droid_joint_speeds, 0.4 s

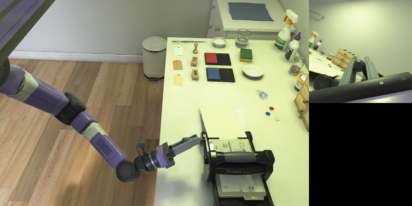R joints 22 33 112 91 85 -69 27, 368 -590 151, 35 -87 33, -77 -7 64, 25. Torso joints 469. Camera -165 -495 863, 70 6 -71, 8 -100 -1

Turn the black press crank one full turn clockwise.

[0.00, 0.47, 0.31, 0.09, 0.27, 0.28, 1.40, 1.00, -0.001]
